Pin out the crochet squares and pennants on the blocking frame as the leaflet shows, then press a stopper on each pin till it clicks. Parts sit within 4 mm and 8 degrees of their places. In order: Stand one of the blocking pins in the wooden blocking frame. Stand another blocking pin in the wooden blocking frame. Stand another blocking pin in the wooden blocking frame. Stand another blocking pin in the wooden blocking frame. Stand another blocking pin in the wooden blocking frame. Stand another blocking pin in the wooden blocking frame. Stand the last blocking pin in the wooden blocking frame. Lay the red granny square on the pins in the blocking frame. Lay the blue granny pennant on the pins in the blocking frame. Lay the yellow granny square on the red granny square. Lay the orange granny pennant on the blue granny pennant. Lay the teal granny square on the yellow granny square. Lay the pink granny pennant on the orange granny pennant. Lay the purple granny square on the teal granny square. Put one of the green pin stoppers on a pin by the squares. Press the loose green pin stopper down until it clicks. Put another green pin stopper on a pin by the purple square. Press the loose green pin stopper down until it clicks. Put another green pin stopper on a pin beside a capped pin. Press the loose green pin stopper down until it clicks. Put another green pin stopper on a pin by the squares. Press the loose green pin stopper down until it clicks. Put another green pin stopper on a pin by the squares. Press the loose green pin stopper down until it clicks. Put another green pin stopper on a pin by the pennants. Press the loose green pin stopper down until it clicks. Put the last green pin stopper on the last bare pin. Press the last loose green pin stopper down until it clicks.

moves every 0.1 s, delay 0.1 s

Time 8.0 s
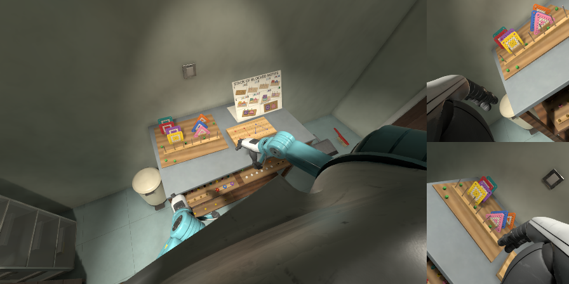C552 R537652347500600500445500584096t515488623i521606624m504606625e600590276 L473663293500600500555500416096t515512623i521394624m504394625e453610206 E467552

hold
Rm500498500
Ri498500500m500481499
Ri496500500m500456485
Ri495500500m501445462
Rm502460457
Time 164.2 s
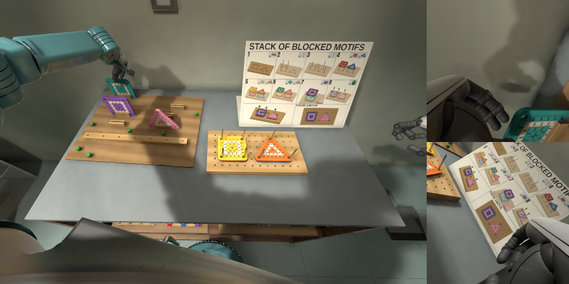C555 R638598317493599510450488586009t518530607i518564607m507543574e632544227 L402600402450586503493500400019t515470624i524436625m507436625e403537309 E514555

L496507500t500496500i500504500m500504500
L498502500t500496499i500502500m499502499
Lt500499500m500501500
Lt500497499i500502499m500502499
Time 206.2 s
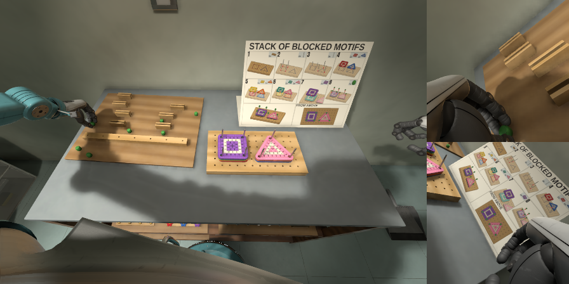C555 R638598316493599510450488586009t518530607i518564607m507543574e632544226 L379622359500600501513501401010t515466624i524440625m506442625e371539272 E514555

Li499503499m500503499
Lt500496499
hold
Lt500495499
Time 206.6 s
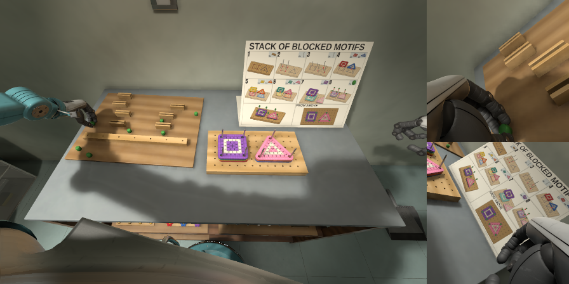C555 R638598316493599510450488586009t518530607i518564607m507543574e632544226 L379622359500600501513501401009t516464624i524440625m506442625e371539272 E514555

L500498500
L500489500
L501479500t500494498
L507468498500503500500
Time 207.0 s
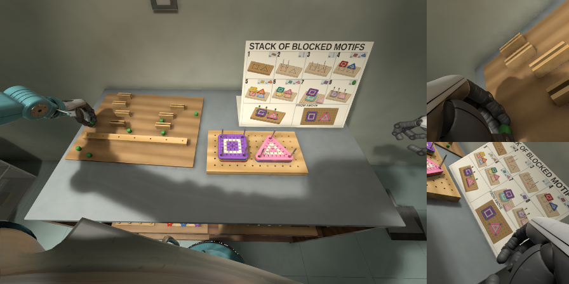C555 R638598316493599510450488586009t518530607i518564607m507543574e632544226 L379620359500600501513501401009t515465624i524440625m506442625e371539271 E514555

L516464495499506500500m500503499
L531472490499511500500
L545486486500516500500t500493498i499504499m500504499
L552494484500518500500
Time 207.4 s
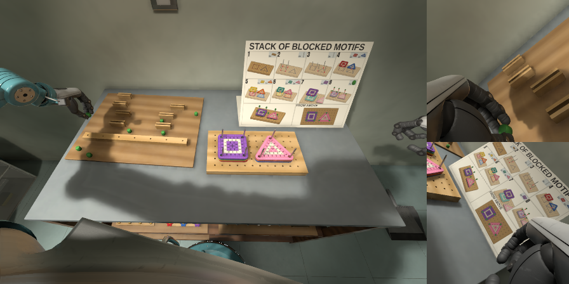C555 R638598316493599510450488586009t518530607i518564607m507543574e632544226 L386607357500600500504500400009t515464624i524440625m506442625e369536266 E514555

L553495483500518500500
L553494483499519500500
L553495483499519500500
L554495483500519499500
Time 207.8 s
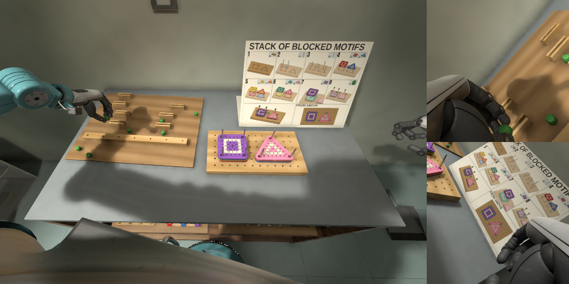C555 R638598316493599510450488586009t518530607i518564607m507543574e632544226 L408604350499600500477500403009t515464624i523440625m506442625e369535265 E514555

L553495483500519499500
L553495483499519499500
L553495484499518500500
L553495484499518500500
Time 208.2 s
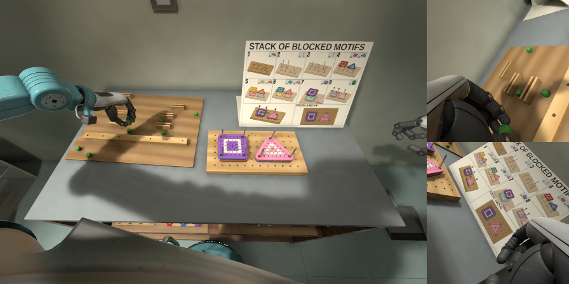C555 R638598316493599510450488586009t518530607i518564607m507543574e632544226 L431602343500600500451500413009t515464624i523440625m506442625e371537270 E514555

L553494484500519499500e512502526
L553494483500519499500
L553493483500519500500
L553495483499518500500
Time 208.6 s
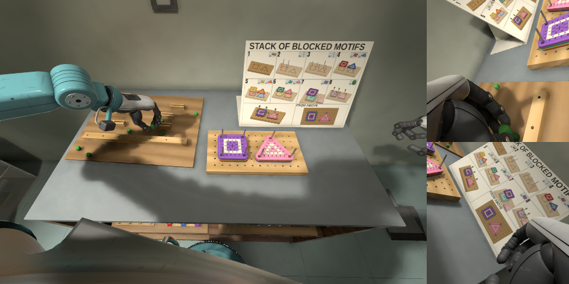C555 R638597316493599510450488586009t518530607i518564607m507543574e632543226 L453599336500600501429500429009t515464624i523440625m506442625e375538280 E514555

L553495484499518500500
L553495484500519499500
L553494483500519499500t499493498i500504499e533499534
L553494483500519500500
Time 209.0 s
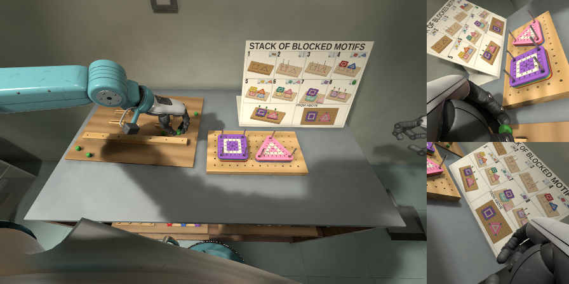C555 R638597316493599510450488586009t518530607i518564607m507543574e632543226 L476597328499600500413499451009t515464624i523440625m506442625e386540295 E514555

L552494484500518500500
L551495484500518499500
L546496485500516499500
L533502489500511500500
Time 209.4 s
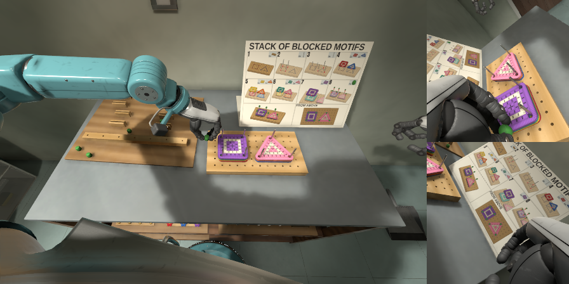C555 R638598316493599510450488586009t518530607i518564607m507543574e632544226 L498595321499600500403499476008t515465624i524440625m506442626e403540308 E514555

L519508494500507500500
L507508498
hold
hold
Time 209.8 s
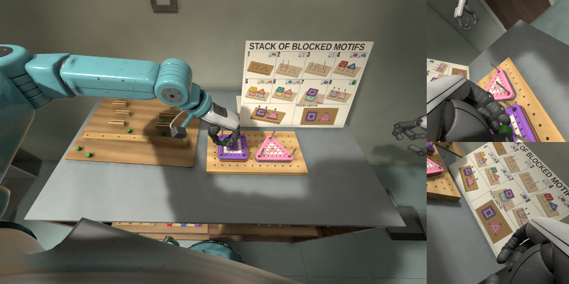C555 R638598316493599510450488586009t518530607i518564607m507543574e632544226 L508597318499600500401499488008t515465624i524440625m506442626e412542313 E514555

hold
L500505499
L500510498500500499500
L500510499
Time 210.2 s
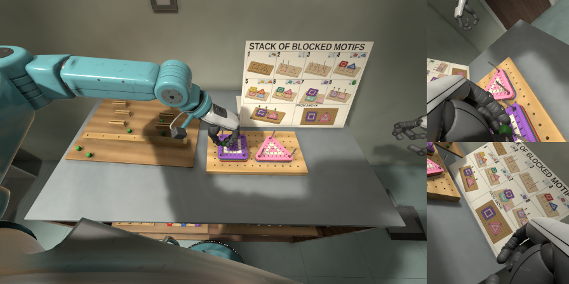C555 R638598316493599510450488586009t518530607i518564607m507543574e632544226 L507598318499600500401499488008t515465624i524440625m506442626e412542313 E514555

L500508500e500501500
L500507500
L501506501
hold
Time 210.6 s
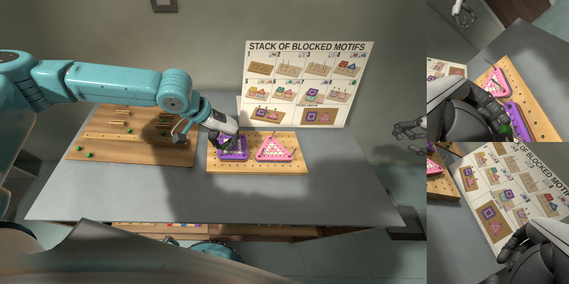C555 R638598316493599510450488586009t518530607i518564607m507543574e632544226 L508601318500600500401500488008t515465624i524440625m506442626e412543313 E514555

hold
hold
Lt500497499i500502499m500502499
Lt499500500i500501500m500501500
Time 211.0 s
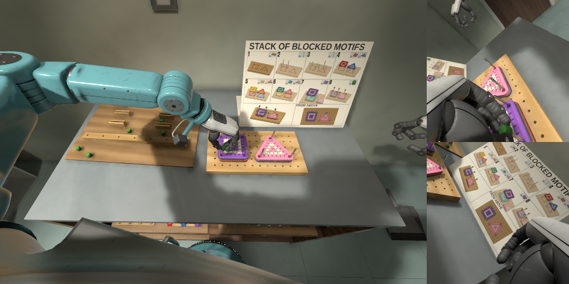C555 R638598316493599510450488586009t518530607i518564607m507543574e632544226 L508602318500600500401500488008t515465624i524440625m506442626e412544313 E514555

Lt500501500i500499500m500499500
Lt500501500i500498500m500498500
Lt500501500i500498500
Lm500499500
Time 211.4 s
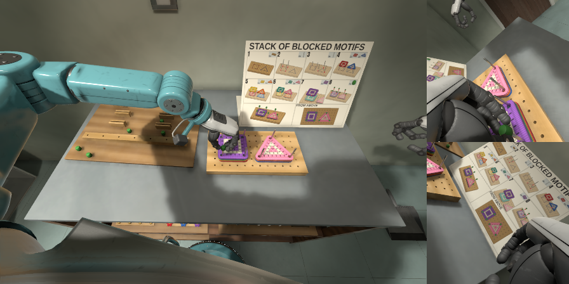C555 R638598316493599510450488586009t518530607i518564607m507543574e632544226 L508602318500600500401500488012t515467624i524439625m507440626e412544313 E514555

L500498499500500498500
L499495499500500495500m500498500
L498495499500499494500t501496500i499505500m500503499
Lt501496500i499502500
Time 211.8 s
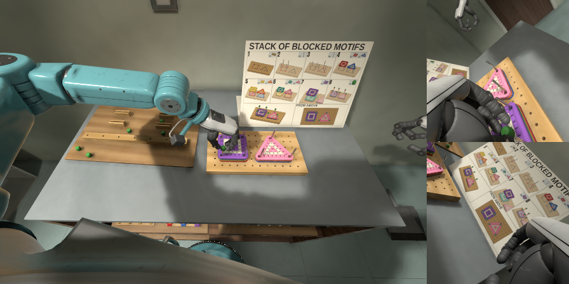C555 R638598316493599510450488586009t518530607i518564607m507543574e632544226 L508601318505600500401505488013t515467624i524438625m507439626e411544312 E514555

L500500500500500499500t500499500i500502500m500503500
Lt500499500i500501500m500501500
Lt501495498i500503499m500502499
Lt500496499
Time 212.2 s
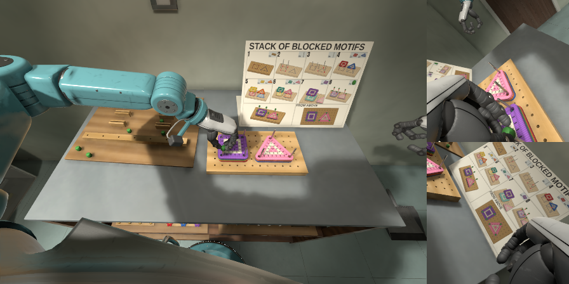C555 R638598316493599510450488586009t518530607i518564607m507543574e632544226 L508601318507600500401507487007t515464624i524442625m507442625e409545311 E514555

hold
hold
L499503500501500500500t501493498i499503499m499504498
L499506500501501500500t501488496i499505498m499506497
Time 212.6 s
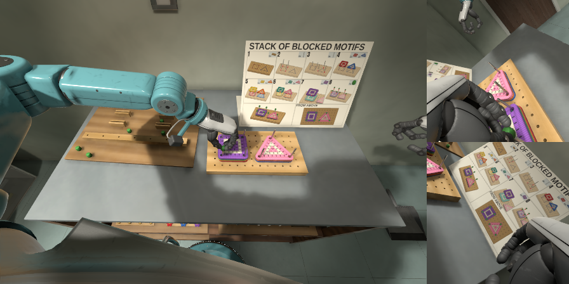C555 R638598316493599510450488586009t518530607i518564607m507543574e632544226 L508601318507600500401507488005t515463624i524443625m507442625e409545311 E514555

L498509501t501486495i499506498m499507497
L498511501500500500500t502484494i499508497m500509496
L497512500500500498500t502482493i498510497m500510495
L496513499500500497500t502481493
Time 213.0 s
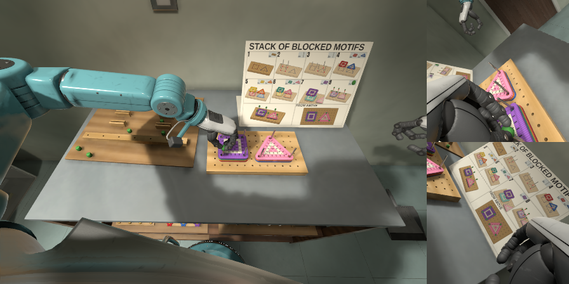C555 R638598317493599510450488586009t518530607i518564607m507543574e632544227 L508602318509600502401509488003t515461623i524443624m506443625e409545311 E514555

L496513499500500498500t502482493
Lt502483493i497510496
Lt502486494i497509497m499509496
Lt502487495i498509497
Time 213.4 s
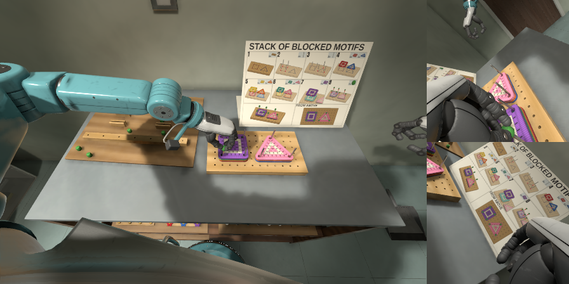C555 R638598317493599510450488586009t518530607i518564607m507543574e632544227 L508602318513599503402514489002t515459623i524442625m506442625e406547310 E514555

Li498509497
L497512500t502487495
hold
L497508500499500501500
L497505500500500501500
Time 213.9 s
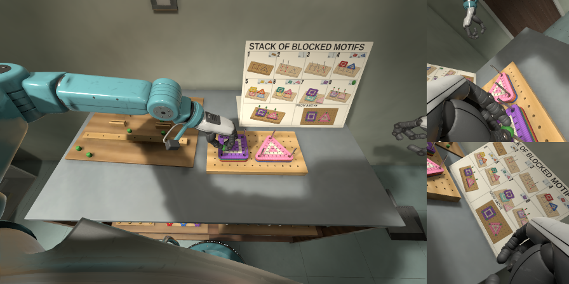C555 R638598317493599510450488586009t518530607i518564607m507543574e632544227 L508602318513599503402514489002t515459622i524442625m505442625e406547310 E514555

L498502500
L499500500500500500500
L500500500500500500500t502489496i498508497m500508496
L500500500t501493498i499505499m500505498
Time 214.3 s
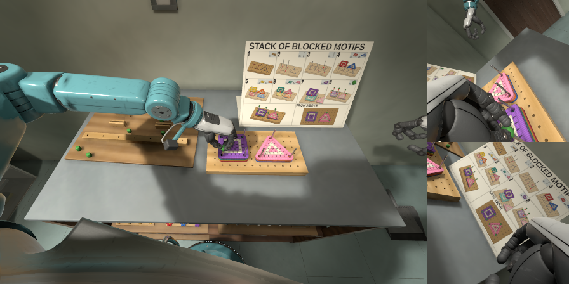C555 R638598316493599510450488586009t518530607i518564607m507543574e632544226 L507601318514599503402514489002t515459623i524442625m505442625e406547309 E514555

Lt500498499i500502499m500502499
Lt500500499i500499500m500499500
Lt500501500i500499500m500498500
Lt500501500i500498500m500497500
Lt500502500i500497500m500497500
